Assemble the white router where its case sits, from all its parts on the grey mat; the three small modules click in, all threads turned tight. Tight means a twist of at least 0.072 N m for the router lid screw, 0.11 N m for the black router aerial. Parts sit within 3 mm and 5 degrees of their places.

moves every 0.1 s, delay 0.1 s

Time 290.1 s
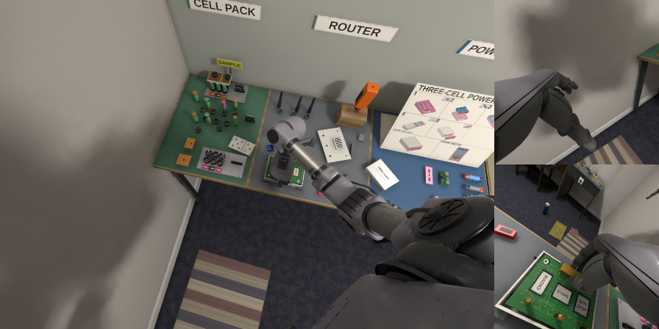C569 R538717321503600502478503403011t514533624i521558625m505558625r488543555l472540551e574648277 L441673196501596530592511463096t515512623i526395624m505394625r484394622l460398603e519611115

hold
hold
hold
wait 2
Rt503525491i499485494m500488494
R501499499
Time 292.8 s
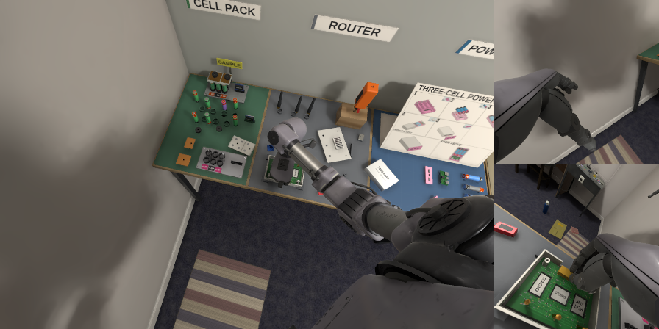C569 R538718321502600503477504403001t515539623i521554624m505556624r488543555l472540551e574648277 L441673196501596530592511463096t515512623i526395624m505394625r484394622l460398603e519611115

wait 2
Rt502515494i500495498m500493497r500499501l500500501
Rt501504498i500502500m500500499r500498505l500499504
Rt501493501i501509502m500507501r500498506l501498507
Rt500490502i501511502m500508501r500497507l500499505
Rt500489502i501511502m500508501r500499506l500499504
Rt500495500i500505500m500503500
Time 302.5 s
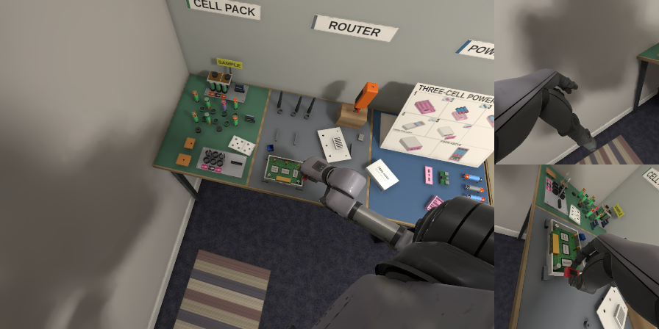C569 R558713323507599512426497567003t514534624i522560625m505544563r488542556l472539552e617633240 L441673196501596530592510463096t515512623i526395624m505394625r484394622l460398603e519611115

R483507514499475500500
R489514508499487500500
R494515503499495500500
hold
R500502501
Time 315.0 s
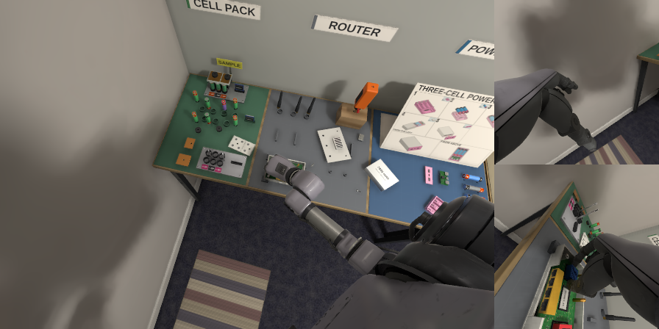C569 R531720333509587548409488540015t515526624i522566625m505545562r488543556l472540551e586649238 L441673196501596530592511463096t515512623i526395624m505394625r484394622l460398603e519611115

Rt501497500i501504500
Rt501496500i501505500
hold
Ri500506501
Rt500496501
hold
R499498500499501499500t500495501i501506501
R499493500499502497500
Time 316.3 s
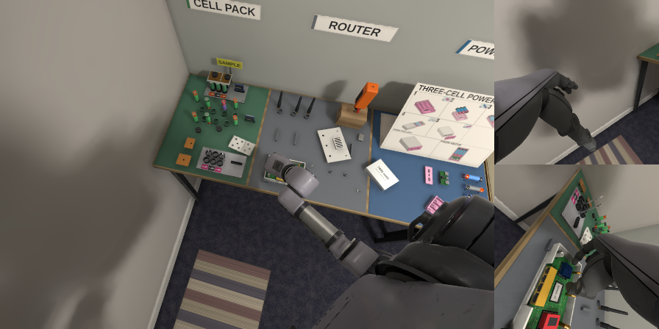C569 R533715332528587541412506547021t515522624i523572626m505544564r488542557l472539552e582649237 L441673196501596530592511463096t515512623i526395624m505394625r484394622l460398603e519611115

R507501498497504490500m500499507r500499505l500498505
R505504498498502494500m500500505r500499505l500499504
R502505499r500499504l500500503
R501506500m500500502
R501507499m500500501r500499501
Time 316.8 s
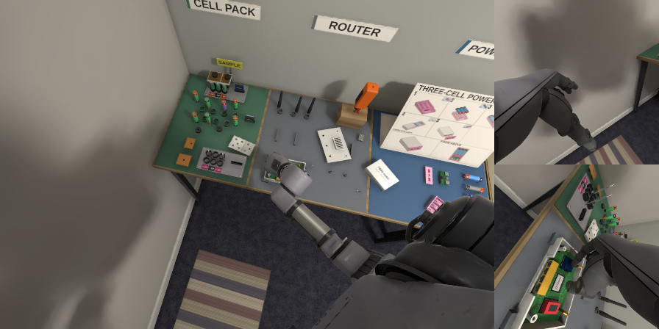C569 R535715332540584536416518550017t515523624i522568625m505543573r489541565l473538559e577650237 L441673196501596530592511463096t515512623i526395624m505394625r484394622l460398603e519611115

R502508498
R503510498i500504501
R503511497
R504512497i501507502
R505513496i501509503
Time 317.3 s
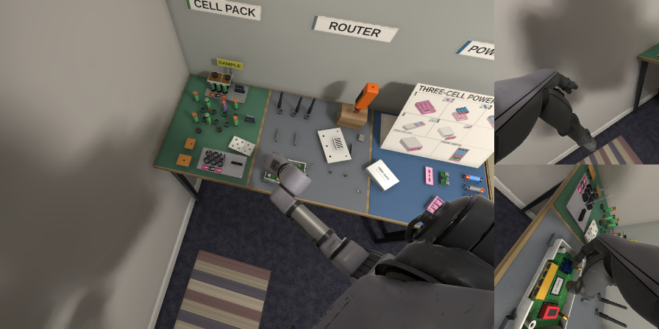C569 R534716333539584537415517551015t515524624i522563624m505543574r489540566l473538559e577650238 L441673196501595530592511463096t515512623i526395624m505394625r484394622l460398603e519611115

R505515496i501511503
R506515495i501513504
Ri502516504
Ri502518504
Ri502520504
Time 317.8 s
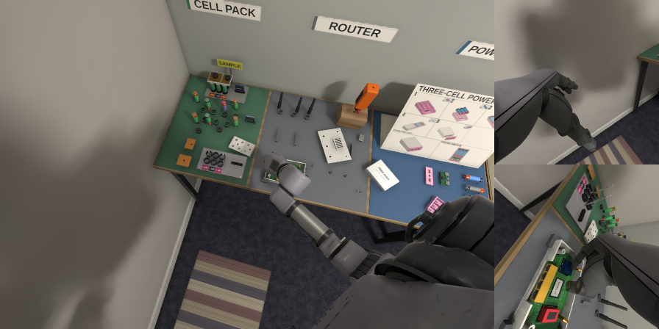C569 R534717333538584538415516551013t515524624i522561623m505543574r489540566l473538559e577651238 L441673196501595530592511463096t515512623i526395624m505394625r484394622l460398603e519611115

Ri502522504
R507508495i502522504
R507497495i502524504
R510488499496499497500i502523504
R515480509492497497500i502519502
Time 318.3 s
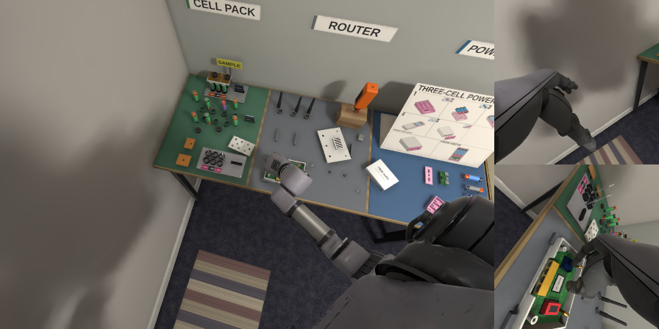C569 R535715331539585536415518550020t515524624i523574627m505543574r489540566l473538559e578650237 L441673196501596530592510463096t515512623i526395624m505394625r484394622l460398603e519611115

R522480518488495496500i500502500
R529487523485493496500i499487499
R533496523483492497500t500501500i499484498
R533498524482492498500i499488498
R534499525482492499500
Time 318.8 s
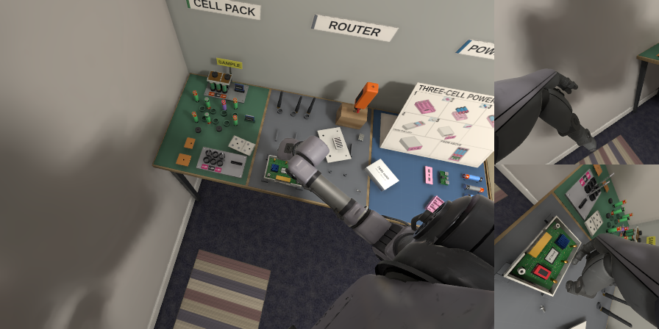C569 R549709340541589520412533535019t515524624i523572626m505543574r489540566l473538559e592648255 L441673196501595530592510463096t515512623i526395624m505394625r484394622l460398603e518611115

R535499525482492501500
R535500524483492504500
R535499524483493506500
R535499524484494509500
R535499523487496512500
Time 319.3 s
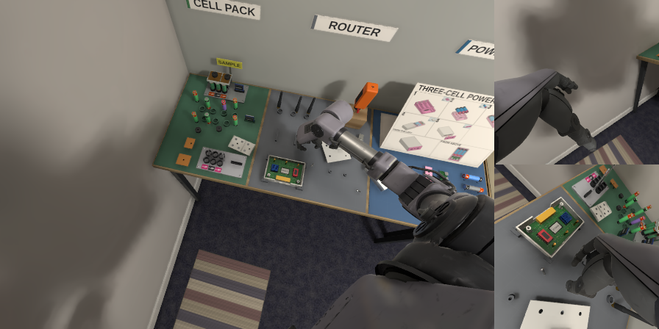C569 R566709352536593498407536511017t515525624i522569625m505543574r489540566l473538559e607634282 L441673196501595530592510463096t515512623i526395624m505394625r484394622l460398603e518611115

R537500521491499515500
R537500518497502517500
R538499515503506516500
R539499513509508513500
R539500510512510510500
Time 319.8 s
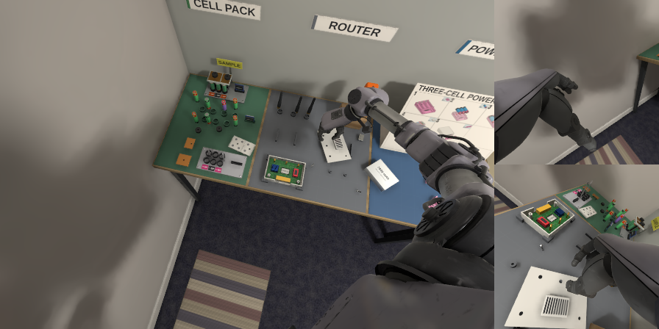C569 R585709361510599492401511511017t515525624i522569625m505543574r489540566l473538559e614621295 L441673196501595530592510463096t515512623i526395624m505394625r484394622l460398603e519611115

R540501507514511507500
R541501505514512504500
R540501503514512502500
R538501502514512501500
R538502502514512499500
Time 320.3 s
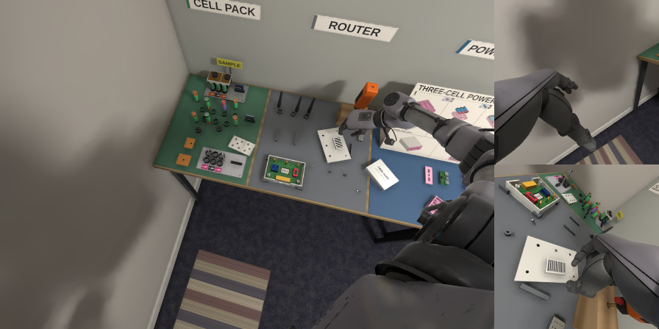C569 R605709365503599515405498532017t515525624i522569625m505543574r489540566l473538559e626608293 L441673196501595530592510463096t515512623i526395624m505394625r484394622l460398603e519611115

R539504502514513497500
R536507502514512496500
R529512501511510497500
R517518500508508498500
R506516500505505498500
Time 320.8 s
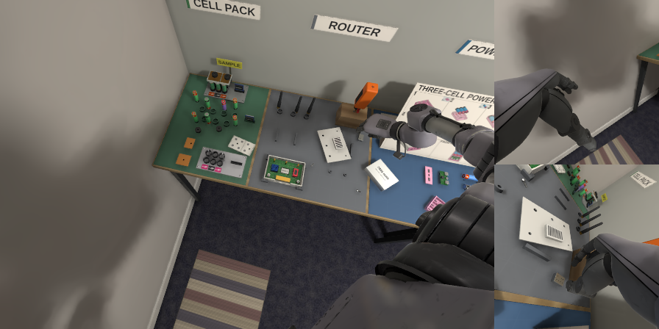C569 R624712367513593535413493549017t515525624i522569625m505543574r489540566l473538559e630606290 L441673196501596530592510463096t515512623i526395624m505394625r484394622l460398603e519611115

R501509500
hold
hold
hold
hold
R499506500
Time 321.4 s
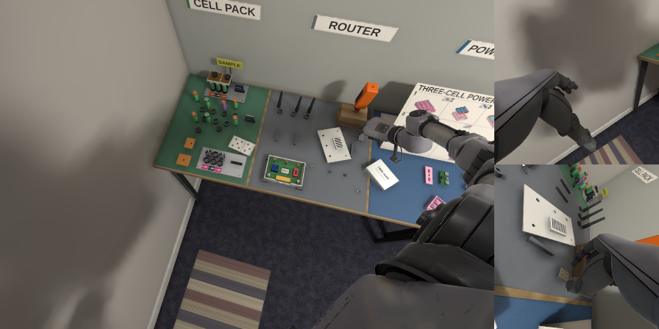C569 R624716367515591538415493551017t515525624i522569625m505543574r489540566l473538559e628610289 L441673196501596530592511463096t515512623i526395624m505394625r484394622l460398603e519611115

R499512500
R498514499500500501500
R499512500
R500510500
R500508500
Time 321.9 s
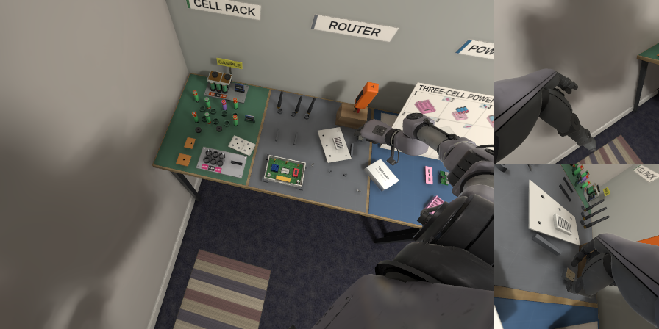C569 R624721367514591538415492551017t515525624i522569625m505543574r489540566l473538559e623616289 L441673196501596530592511463096t515512623i526395624m505394625r484394622l460398603e519611115

R500505499
hold
hold
Rt500502500i500497500
Rt500504500i500496500
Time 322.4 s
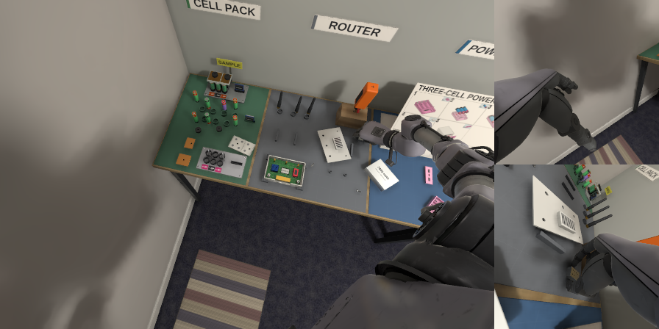C569 R624723367515591538415492551016t515525624i522569625m505543574r489540566l473538559e621618290 L441673196501596530592511463096t515512623i526395624m505394625r484394622l460398603e519611115

Ri500496500
Rt500505500i500496500
Rt500504500i500496500
Rt500504500i500496500
Rt500503499i500496499
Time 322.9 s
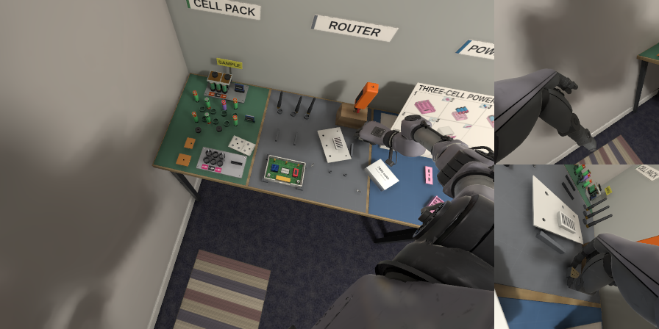C569 R624723367515591538415492551008t515530624i522563626m505543574r489540566l473538559e621618290 L441673196501596530592511463096t515512623i526395624m505394625r484394622l460398603e519611115

Rt501510497i499489496m500500498r500501498l500500498
Rt502518494i499483493m500500497r500500497
Rt502519494i498483493m500500497r500500497l500500497
Rt503519494i498482493m500500497r500500497
Rm500500497r500500497l500500498
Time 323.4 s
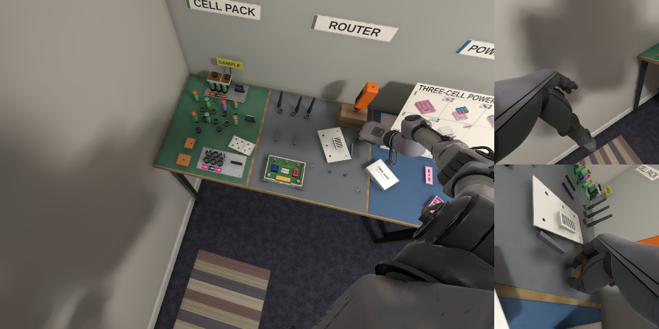C569 R624723367515591538415492551005t513532624i522561625m505543571r489540563l473538557e621618290 L441673196501596530592511463096t515512623i526395624m505394625r484394622l460398603e519611115

Rt505518494m500500497r500500497l500500498
Rm500500497r500501497l500500498
hold
R500494501499500501500m500500497r500501498l500501498
R501483501496500502500
R501474499491499503500t506518494m500501498r500501498l500501498
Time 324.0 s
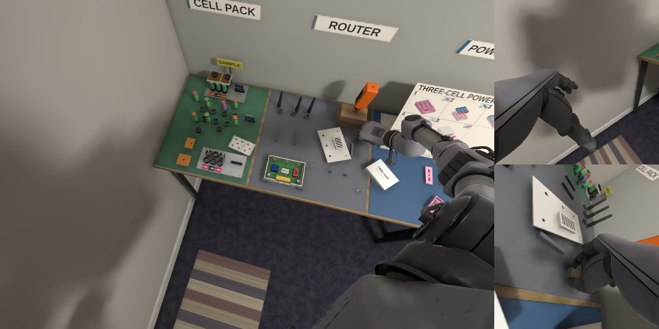C569 R624722367514592537415492551005t513532624i522560625m505544566r488541558l473538554e622617290 L441673196501596530592511463096t515512623i526395624m505394625r484394622l460398603e519611115

R500472495486498505500
R497475489483497506500
R496481483481498505500m500501499r500501499l500501499
R495487478480499504500
R494492475479500502500
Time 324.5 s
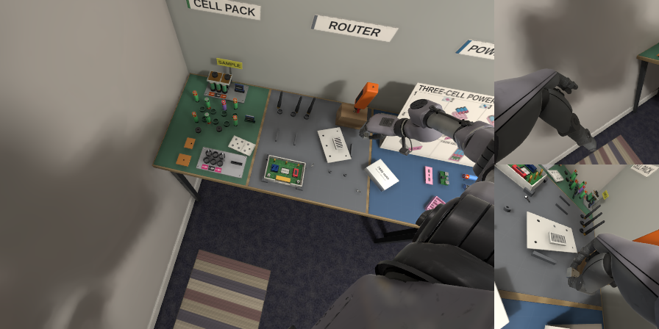C569 R623710362506599515413498550006t515532624i522561625m505545564r488543556l472539551e630604292 L441673196501595530592510463096t515512623i526395624m505394625r484394622l460398603e519611115

R493495475479500500500
R493498475479501498500
R491500476481502496500
R487501476481503494500
R483501478482504492500
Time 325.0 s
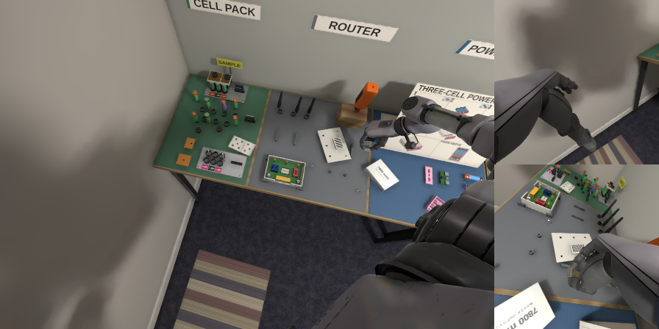C569 R619708348507597479414517549006t515532624i522561625m505545563r488543555l472540551e632599293 L441673196501596530592511463096t515512623i526395624m505394625r484394622l460398603e519611115

R479501480484505490500
R476501483486506487500
R473501486488508485500
R470501490491509484500
R470501494494510483500
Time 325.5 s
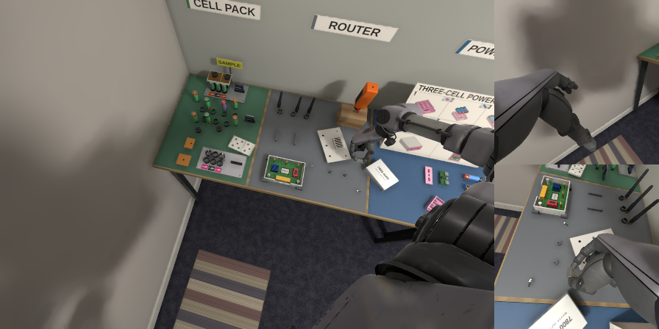C569 R609708337521585452425545548006t515532624i522561625m505545563r488543555l472540551e631603290 L441673196501596530592511463096t515512623i526395624m505394625r484394622l460398603e519611115

R470501496498510483500
R469501498501511483500
R469501498503512483500
R470501498505512484500
R470500498507512485500
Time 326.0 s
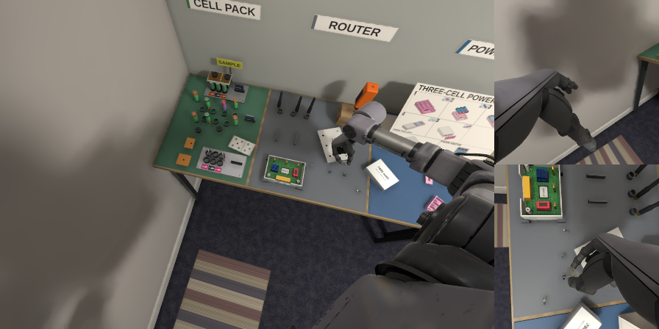C569 R594708335534575444452566558006t515532624i522561625m505545563r488543555l472540551e623620283 L441673196501596529592511463096t515512623i526395624m505394625r484394622l460398603e519611115

R470500498509512486500
R469500498510512487500
R470500497511512488500
R470499497513512489500
R470499497514512491500
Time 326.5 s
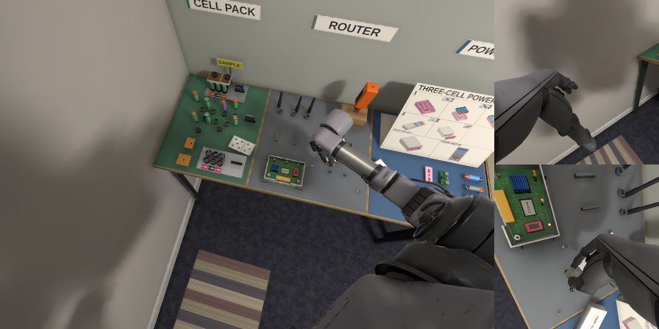C569 R579708334540575447482563576006t515532624i522561625m505545563r488543555l472540551e606638274 L441673196501596529592511463096t515512623i526395624m505394625r484394622l460398603e519611115

R470500497514511492500
R471500496514511492500
R470500496515511493500
R470499497516511494500
R471500497516511495500
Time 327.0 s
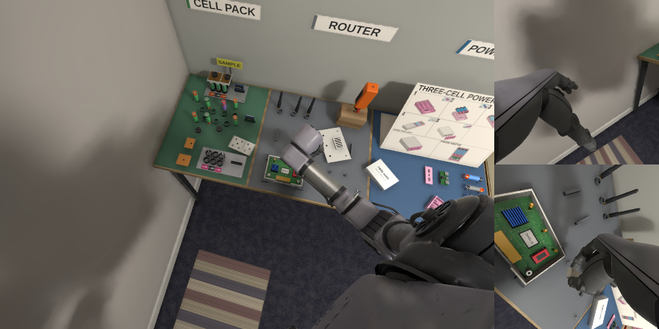C569 R563708333540581458508543590006t515532624i522561625m505545563r488543555l472540551e584649262 L441673196501596529592511463096t515512623i526395624m505394625r484394622l460398603e519611115

R471500496517511496500
R471502496517511497500
R472503496517510497500
R473507497518510498500
R474513496517510499500
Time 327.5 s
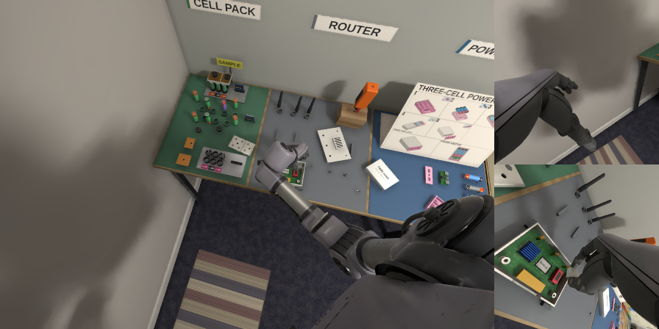C569 R548708332540588475528514595006t515532624i522561625m505545563r488543555l472540551e566652252 L441673196501596529592511463096t515512623i526395624m505394625r484394622l460398603e519611115

R481518497514508499500
R489522499509504500500
R497520499505502500500
R500511499
hold
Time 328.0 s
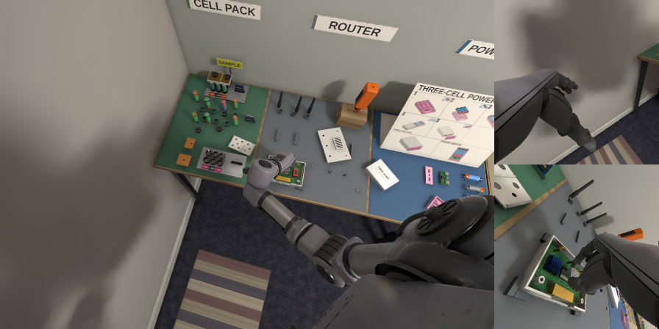C569 R540717331539592490539494592006t515532624i522561625m505545563r488543555l472540551e556652249 L441673196501596530592511463096t515512623i526395624m505394625r484394622l460398603e519611115

hold
hold
R501501501501501500500
R500501501502503500500
R500501502503505499500
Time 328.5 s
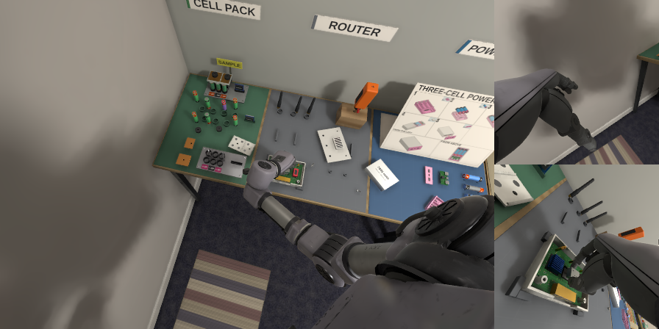C569 R540718331539592490540493591006t515532624i522561625m505545563r488543555l472540551e556652249 L441673196501596530592510463096t515512623i526395624m505394625r484394622l460398603e519611115

R499501501503505499500
R500502500
R500503500
R500503500
R500503500
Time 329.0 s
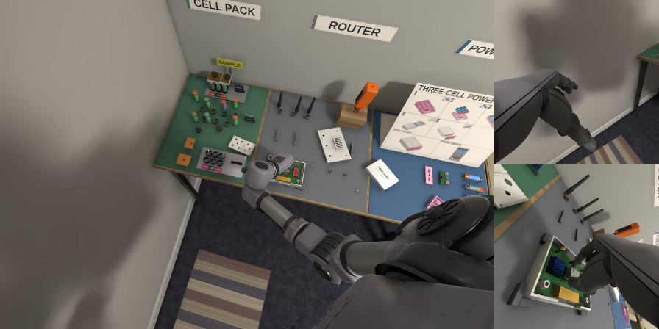C569 R540719331539592491545489589006t515532624i522561625m505545563r488543555l472540551e555652250 L441673196501596530592511463096t515512623i526395624m505394625r484394622l460398603e519611115

R500503500
R500503500t504514495i499486495
Rt501505499i499495499
Rt500499500i500501500
hold
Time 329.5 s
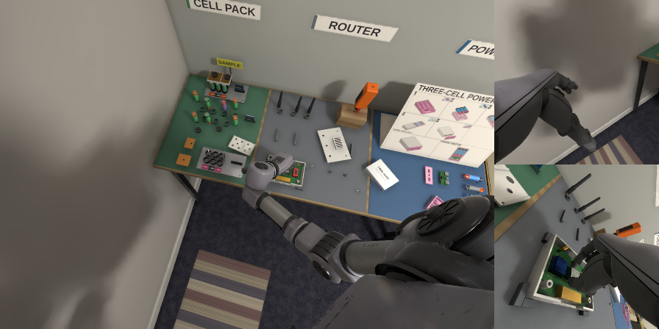C569 R539720332539592491545489589007t514532624i522561625m505545563r488543555l472540551e555652251 L441673196501596530592511463096t515512623i526395624m505394625r484394622l460398603e519611115

Rt500499500i500501500
Ri500501500
Rt500498500i500503500
Rt501497500
Rt501498500i500503500
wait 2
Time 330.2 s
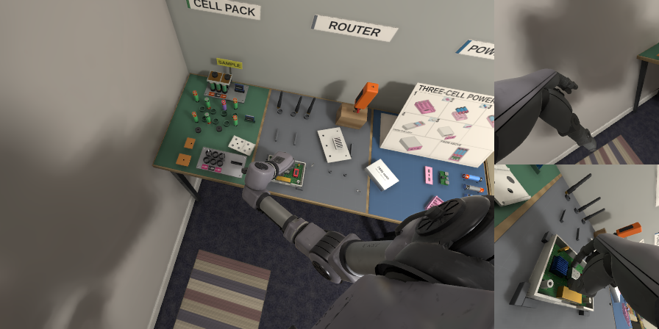C569 R539720331539592491545489589012t514528624i522565625m505545563r488543555l472540551e555652251 L441673196501596530592511463096t515512623i526395624m505394625r484394622l460398603e519611115

hold
R501494500498501501500
R501489500495501501500
R501488500490502503500
R501490498486503504500i500499500m500499503r500499503l500499502
R502492497484503504500t500499500i500499500m500499506r500498506l500499504
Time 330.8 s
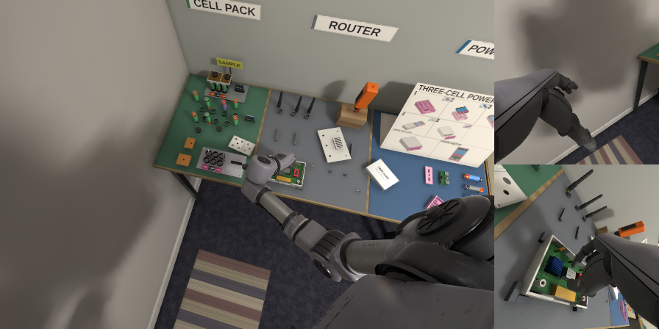C569 R540717331536591481547500588013t515528624i522566625m505545563r488543555l472540551e555652252 L441673196501596530592511463096t515512623i526395624m505394625r484394622l460398603e519611115

R502495495484503504500i500500501m500498507r500497507l501498505
R502500494487502503500i500501500m500499507r500498506l500499505
R501503495491502502500i500501500m500500505r500499504l500499504
R500505496r500500503l500500503
R500505498
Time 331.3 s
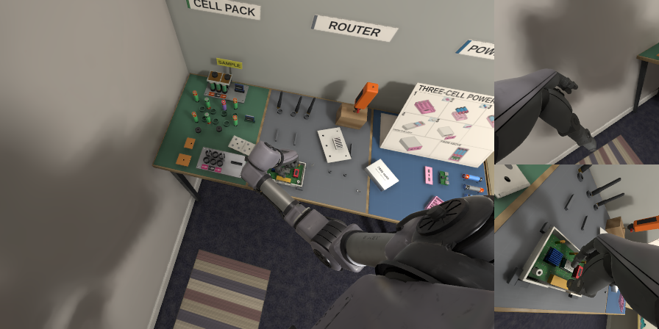C569 R540716327530587461550521584013t515527624i522566625m505543573r489540565l473538558e556652257 L441673196501596530592511463096t515512623i526395624m505394625r484394622l460398603e519611115

R500506499m500500501
R500507498
R500508498i500503501
R499509497
R499510496i500506502
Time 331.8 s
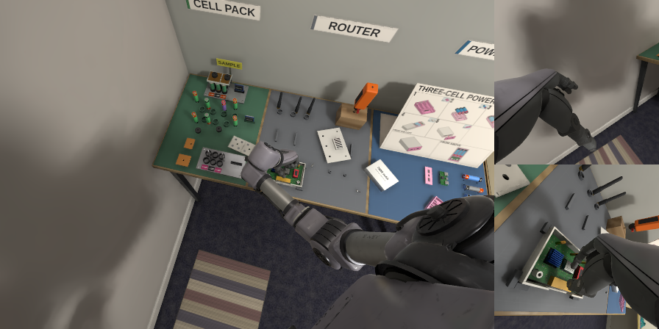C569 R541717328530587461550520584011t515527624i522561624m505544574r489540566l473538559e556652258 L441673196501595530592510463096t515512623i526395624m505394625r484394622l460398603e519611115

R498511495i501508502
R498512494i501511503
R497513494i501513504
R497513493i501516505
Ri501518505
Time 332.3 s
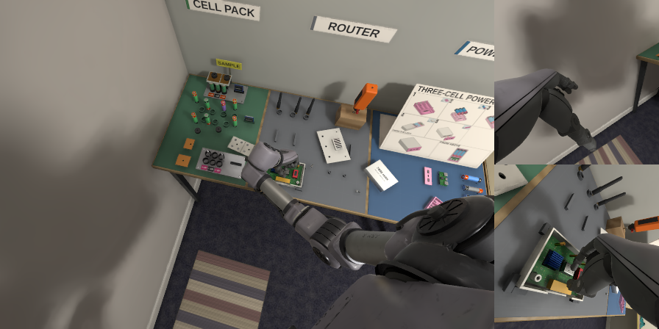C569 R541718329531587462551519584008t515527624i521557622m505544574r489540566l473538559e555652258 L442673196501595530592510463096t515512623i526395624m505394625r484394622l460398603e519611115

Ri502521505
Ri502523505
R496510492i502525505
R496500492i502527505
R497488493i502528505
R499478496i502525504
R502474500i501513501
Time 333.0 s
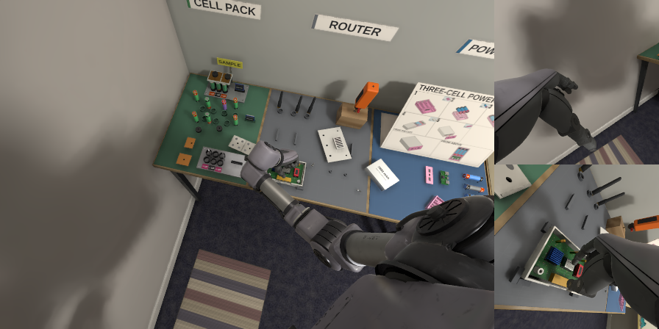C569 R540714327529587461550521584020t515527624i523580628m505544574r489540566l473538559e556652258 L441673195501596530592511463096t515512623i526395624m505394625r484394622l460398603e519611115

R501481501i499488499
Ri498482498
Ri498484498
hold
B499500501
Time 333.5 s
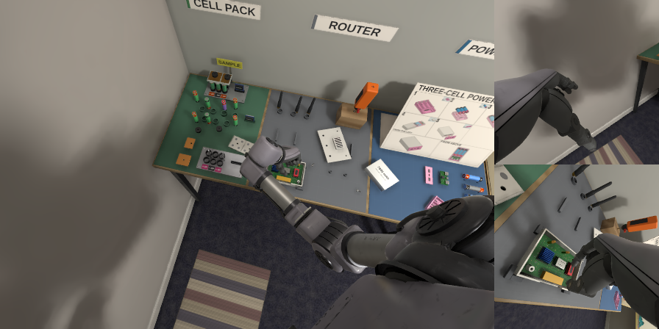C569 R540708327530587460550521584014t515527624i522568626m505544574r489540566l473538559e557652257 L441673196501596530592511463096t515512623i526395624m505394625r484394622l460398603e519611115

B496497509
B489492524
B482486541
B475482555
B471478565
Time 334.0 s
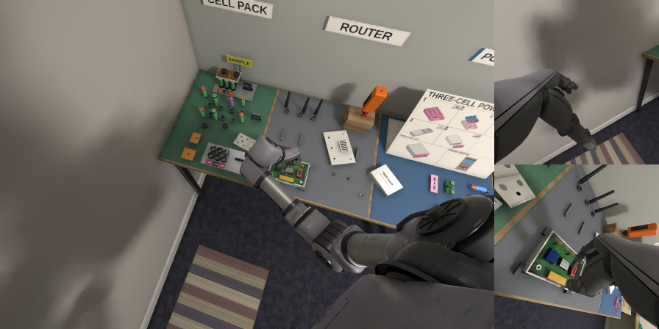C569 R537708325531587461549521585013t515527624i522566626m505544574r489540566l473538559e554652255 L441673192501596530593510464096t515512623i526395624m505394625r484394622l460398603e516611113

B468475572
B468476571
B470478566
B474481558
B481485544
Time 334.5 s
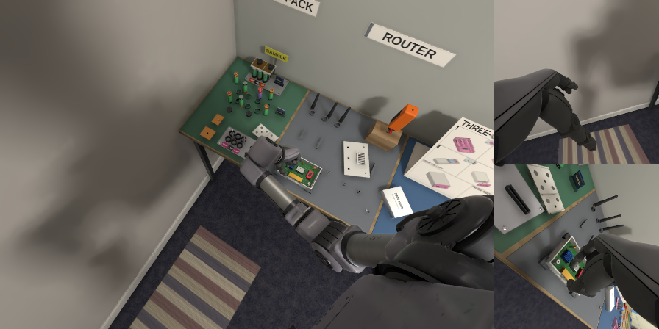C569 R536704326531587461548521585013t515527624i522566626m505544574r489540566l473538559e554648256 L441669192500595530593510465096t515512623i526395624m505394625r484394622l460398603e517607114

B488491528
hold
R498500500
hold
hold
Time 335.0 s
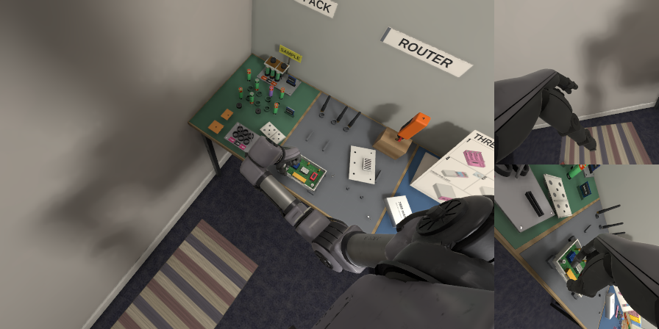C567 R535706331530587460550521584013t515527624i522566626m505544574r489540566l473538559e551650260 L436671199501595530592511463096t515512623i526395624m505394625r484394622l460398603e513610119

hold
hold
hold
Rt500498501i500503501m500500502
Rt500488502i501514502m500502516
Rt500475501i503528501m500515536
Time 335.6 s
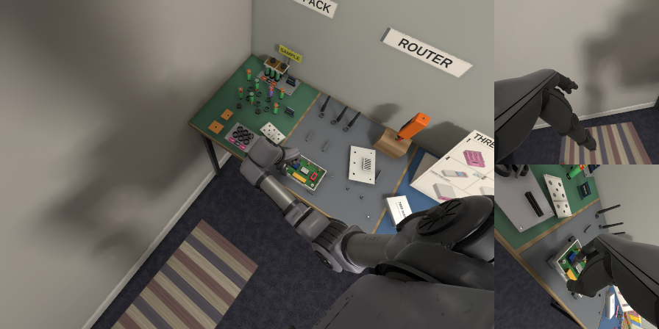C569 R538709326530587461549521584016t515525625i522568627m505543576r489540566l473538559e555652256 L440674194501596530592511463096t515512623i526395624m505394625r484394622l460398603e518612114

Rt500467498i503531498m500547545
Rt500473497i502522497m500558532
Ri501512497m500540512
Rm500521501
hold
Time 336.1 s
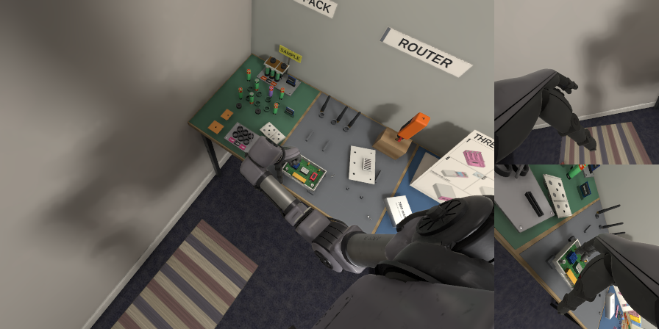C569 R538709326530587461549521584096t515488623i526604625m505600625r489540566l473538559e555652256 L440674194501596530592511463096t515512623i526395624m505394625r484394622l460398603e518612114

Ri500499500m500499500
R501495500498498501500t501504501i500496500m500492500
R503488500495496501500t500507501i499494500m500489500
R510486499491492502500t500510501i499494499m500489500
R516489497487489503500t500510501i499494499m500490500
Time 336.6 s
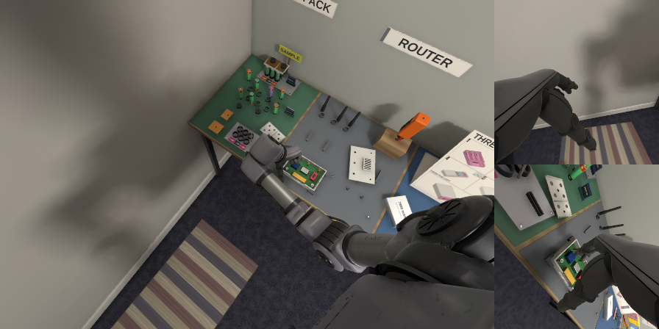C569 R539706326531585458546525585088t515493624i525596627m505595625r489540566l473538559e556652256 L440674194501596530592511463096t515512623i526395624m505394625r484394622l460398603e518612114

R521494495485488504500t500510500i499493499m500490500
R523497495485488504500t500511500i499492500m500489500
R523498496486488505500t500511500i499490500m500489500
R523499495486488506500t500511500i499490500m500495500
R523500495486488507500t500500499i500500499m500499500
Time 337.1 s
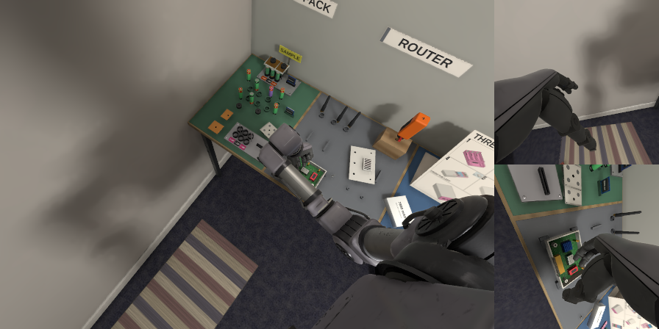C569 R550703323535576445524549583056t515510625i524583626m505578625r489540566l473538559e568652260 L440674194501595530592510463096t515512623i526395624m505394625r484394622l460398603e518612114

R523500495486488507500t500506499i500498499m500496499r500500499
R523500496486487507500t500501500i500497500m500498500r500500501
R524501496487487508500t500504500r500500501
R523501497488488509500t500503500i500499500m500499500
R524501497488489510500t501511499i500496500m500495499r500500498l500500499
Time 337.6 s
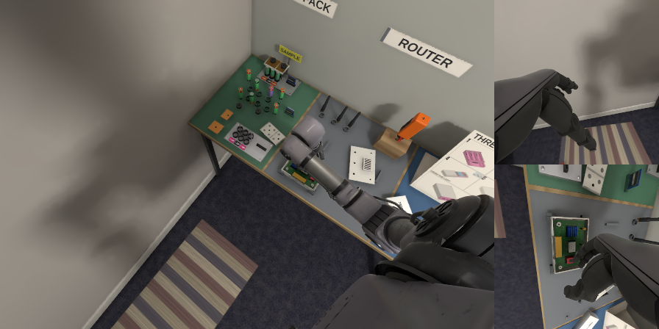C569 R562703320540566436499570572047t515515624i523578625m505576625r489540566l473538559e586648266 L440674194501595530592510463096t515512623i526395624m505394625r484394622l460398603e518612114

R524500499488489510500t500501500i500498500m500501500r500500499l500500501
R523500500488489511500l500500501
R524500501489488512500r500500501
R524500502490489513500m500501500
R524500503491489514500
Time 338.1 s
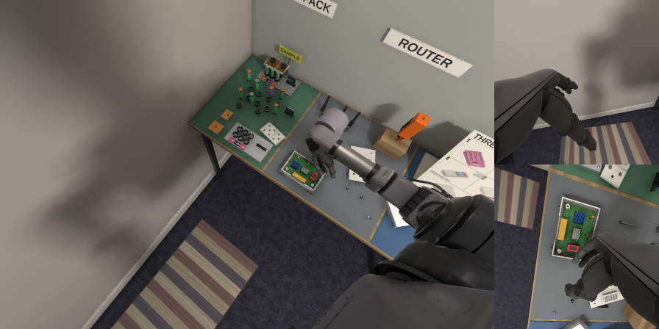C569 R574703320542560432471580552044t515517624i523576625m505577625r489540566l473538560e605638274 L440674194501595530592510463096t515512623i526395624m505394625r484394622l460398603e518612114

R523500504492490514500
R524500505493490515500
R523500506494490516500
R524499507496491517500
R524499508497491517500
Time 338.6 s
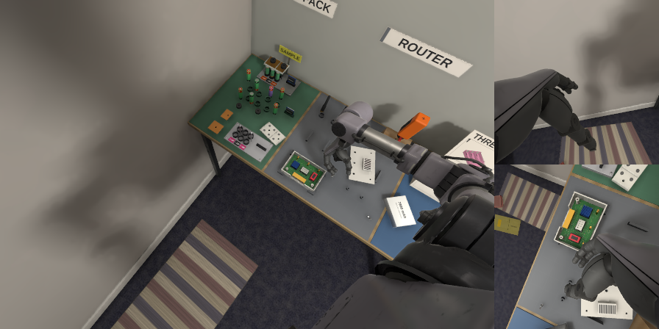C569 R586703322539562431442574534044t515517624i523576625m505577625r489540566l473538560e618623283 L440674194501595530592510463096t515512623i526395624m505394625r484394622l460398603e518612114

R524499508499492517500
R523500508500492518500
R524499508502492518500
R524499508505493518500
R524499507507494518500
